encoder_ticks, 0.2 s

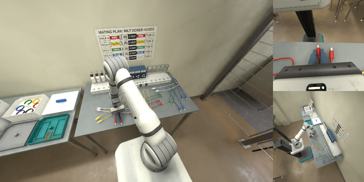R joints -19 51 110 13 64 6, 368 154 16, -70 -3 -71, -4 100 0, 13. Torso joints 566. Base. Head -17 47. Camera 0 126 747, 65 -20 -73, -29 -96 0
1832,2624,3299,2197,2771,2118,13,566,0,0,2048,1853,2583

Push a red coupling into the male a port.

1832,2612,3309,2199,2766,2115,0,566,0,0,2048,1853,2581
